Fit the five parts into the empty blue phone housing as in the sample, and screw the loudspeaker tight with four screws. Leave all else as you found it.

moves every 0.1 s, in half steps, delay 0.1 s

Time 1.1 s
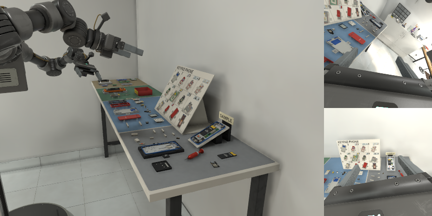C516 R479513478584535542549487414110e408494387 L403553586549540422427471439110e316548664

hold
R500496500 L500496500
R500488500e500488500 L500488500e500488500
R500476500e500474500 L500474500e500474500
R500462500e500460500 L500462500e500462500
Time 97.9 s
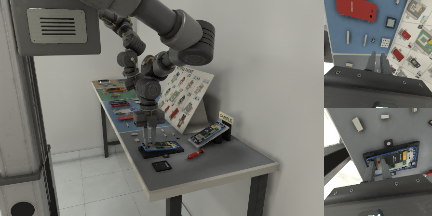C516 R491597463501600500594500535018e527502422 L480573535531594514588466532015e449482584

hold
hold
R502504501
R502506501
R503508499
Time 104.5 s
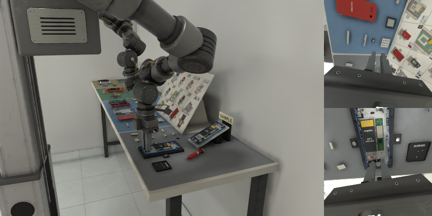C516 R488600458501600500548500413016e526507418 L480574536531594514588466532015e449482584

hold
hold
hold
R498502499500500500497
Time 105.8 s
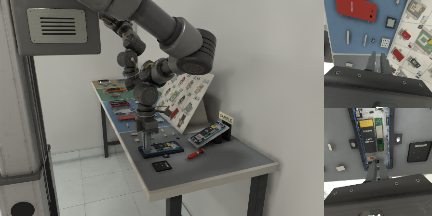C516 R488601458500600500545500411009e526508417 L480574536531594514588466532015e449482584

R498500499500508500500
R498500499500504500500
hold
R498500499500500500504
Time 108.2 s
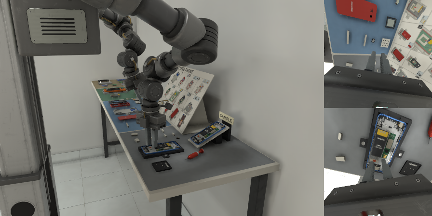C516 R494598461500600500587500451025e529500421 L480574536531594514588466532015e449482584

R536502522500392500503e501494503
R534500521500400500500e501494503
R531500519500412500500e501498503
R522500514500436500500e500496504
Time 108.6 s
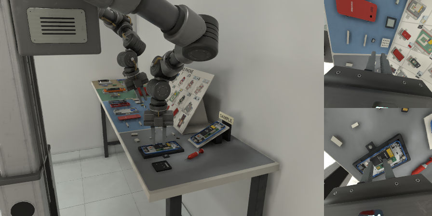C516 R501598466500600500599500516028e529498421 L480574535531594514588466532015e449482584

R514502508500456500500
R505506503500478500500
R502512501
R500514500
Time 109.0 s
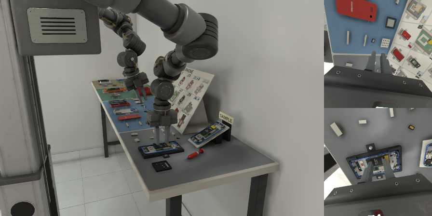C516 R503599467500600500594500535028e529498422 L480574536531594514588466532015e449482584

R500512500e495520492
R500512500e495524490
R500514500e495524490
R499518497
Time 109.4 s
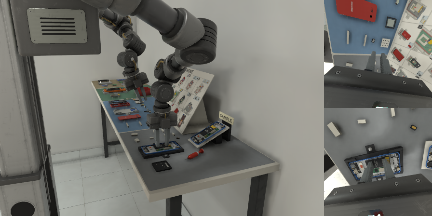C516 R503601467500600500594500535029e528501421 L480573535531594514588466532015e449481584

R499524497
R499528497
R499530497
R499532497
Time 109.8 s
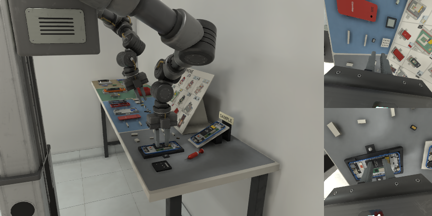C516 R503601467500600500594500535029e528502420 L480573535531594515588465532015e449482584

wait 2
R499522497
R499512497
R499502497
R499492497
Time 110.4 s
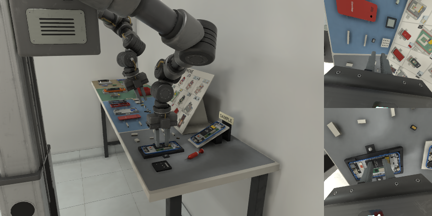C516 R503601467500600500594500535028e528502420 L480574536531594514588466532015e449482584

R499484497
R500480500500500500522
R500482500
R499488502
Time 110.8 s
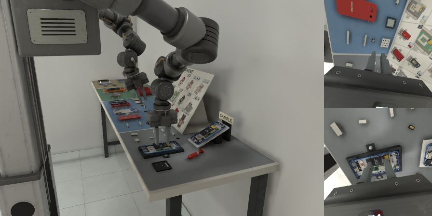C516 R503598467500600500594500535047e529500420 L480573535531594514588466532015e449482584

R500494500
R500498500
hold
hold
hold
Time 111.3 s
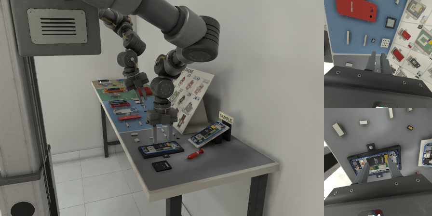C516 R503597467500600500594500535050e529499420 L480573536531594514588466532015e449482584

hold
hold
R503494488501500498500 L501508514499502502503
R508488472502500497500 L499516532499504506510
R515482441501500494500 L499528563497506512500e428482522
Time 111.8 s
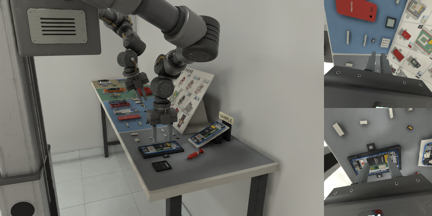C516 R503596465500600500594500535050e531499418 L480575537530594514589467531015e444481585

R522480415501500491500 L501536587495510516512e430472518
R528478393499500490500 L503546610495514520500e441474516
R533474382502500489500 L504550620494516522509e463486508
R534472375502500489500 L504552624493516524500
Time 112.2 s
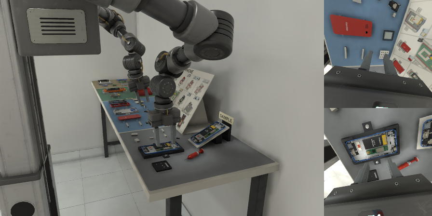C516 R507592449507600501593493535050e540495404 L480582555520598509594479525040e433477588

R533474373500500488500 L502550623491514523506
R532474374500500488500 L502548616492514521500
R532474374501500487500 L501544606493514519503
R534472375501500487500 L502536577496510514500
